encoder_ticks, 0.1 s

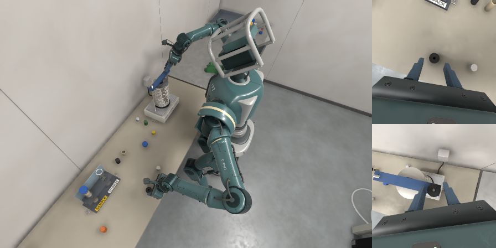R joints 106 49 -93 117 -97 72 47, 478 -137 305, 42 20 -88, 40 -92 -2, 44. L joints 94 130 -130 126 -129 33 21, 231 496 62, 50 9 -86, 16 -99 -1, 50. Torso joints 397. Base. Camera -27 731 1085, 22 -55 -81, -90 -43 4
3250,2605,985,3381,949,2873,2588,44,3114,3526,572,3486,585,2429,2290,50,397,0,0,2048

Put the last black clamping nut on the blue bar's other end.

3264,2561,988,3318,1019,2938,2592,44,3192,3477,476,3429,524,2415,2339,50,397,0,0,2048
